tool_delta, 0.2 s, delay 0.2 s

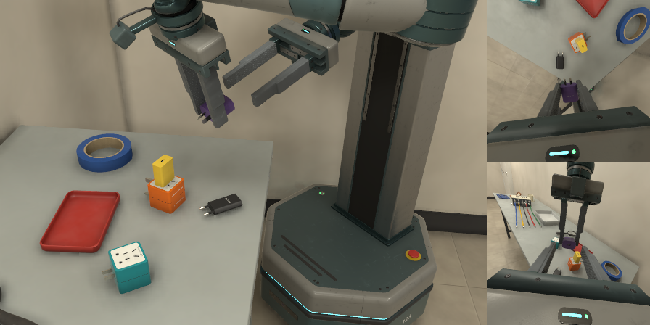R 1 369 765, -74 30 -61, -65 -8 76, 64. L -55 390 720, 18 95 25, -65 -8 76, 39. Camera 588, 0 56 83, 100 0 0

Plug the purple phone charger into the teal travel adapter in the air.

R499500543501500500500 L500501500500500500490
